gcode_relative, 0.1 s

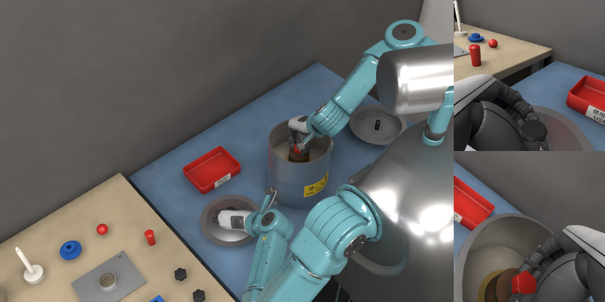R 441 5 175, 0 -1 -100, 99 -13 0, 24, tips 15 26 124, 22 65 125, 4 65 125. L 456 236 47, 62 -35 -71, -49 -87 0, 23, tips 15 -28 124, 21 -66 125, 4 -65 124. Base. Camera -305 686 1283, 58 -34 -74, -57 -82 -6

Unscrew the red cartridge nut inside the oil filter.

T1 G91 G1 X0.0 Y0.0 Z0.0 A0.1 B0.1 C11.3 S8.8
T2 G91 G1 X0.0 Y0.0 Z0.0 A0.0 B0.0 C0.0 S8.8
